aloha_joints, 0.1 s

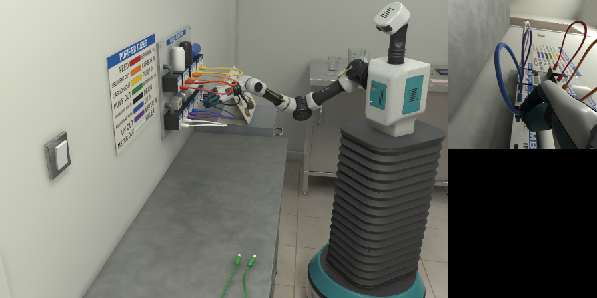R joints 33 39 95 46 -45 -64, 664 -455 1033, 77 -43 -47, 58 77 26, 0, tips 7 49 120, 19 38 118, 6 45 63, -10 43 56, -22 41 51. Torso joints 296. Base. Camera 1438 1318 1668, -40 -82 -40, -90 44 0
[0.579, 0.688, 1.653, 0.807, -0.794, -1.123, 0.00, 0.007, 0.049, 0.120, 0.019, 0.038, 0.118, 0.006, 0.045, 0.063, -0.010, 0.043, 0.056, -0.022, 0.041, 0.051, 0.296, 0.000, 0.000, 0.000]

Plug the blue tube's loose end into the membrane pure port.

[0.580, 0.688, 1.654, 0.807, -0.796, -1.123, 0.08, 0.013, 0.027, 0.124, 0.015, 0.067, 0.125, 0.006, 0.043, 0.074, -0.010, 0.041, 0.062, -0.021, 0.040, 0.056, 0.296, 0.000, 0.000, 0.000]
